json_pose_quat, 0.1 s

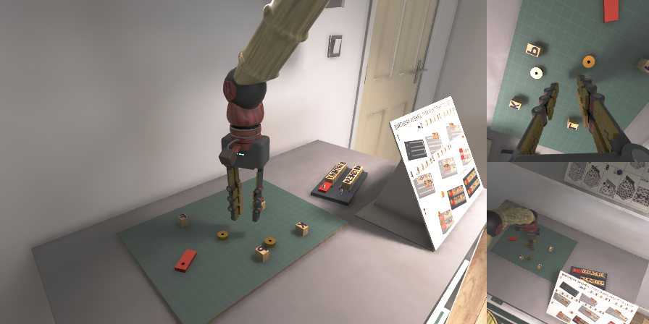R 667 -95 73, 0 -1 -100, 96 30 0, 34. Base. Camera 307 345 445, 59 -70 -40, -77 -64 -1
{"arm": {"position": [0.667, -0.095, 0.073], "rotation": [0.004, 0.593, 0.805, -0.005], "gripper": 0.034}, "base": [0.000, 0.000, 0.000]}

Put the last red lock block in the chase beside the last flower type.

{"arm": {"position": [0.679, -0.029, 0.072], "rotation": [0.001, 0.573, 0.819, -0.001]}}
